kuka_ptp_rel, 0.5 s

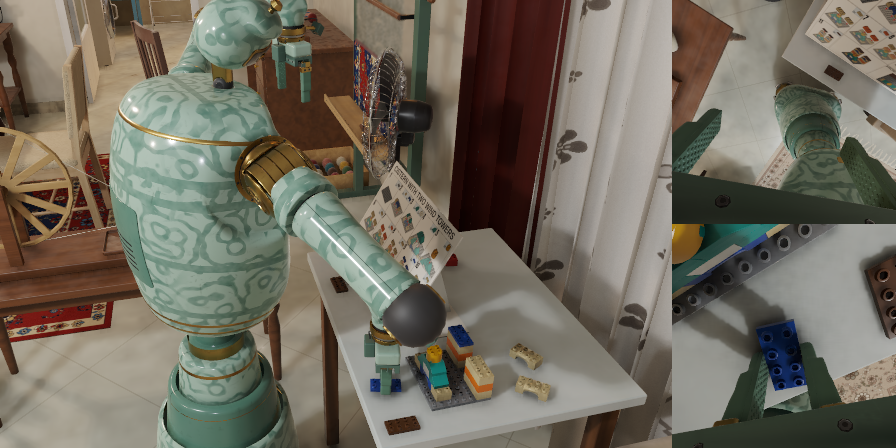R joints 33 72 -81 126 -161 74 78, 259 -311 20, 0 0 -100, -55 -84 0, 31. L joints 131 55 -85 124 -106 134 -154, 353 225 484, 1 2 -100, 1 -100 -2, 110. Torso joints 332. Base. Camera -320 -1088 932, 45 75 -49, 85 -52 -1

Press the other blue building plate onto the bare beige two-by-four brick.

R: PTP_REL {A1 7.76, A2 8.76, A3 8.21, A4 8.69, A5 12.62, A6 9.28, A7 1.23}
R: GRIP(0.4)
L: PTP_REL {A1 -0.03, A2 -0.06, A3 -0.03, A4 -0.07, A5 -0.03, A6 -0.02, A7 -0.02}
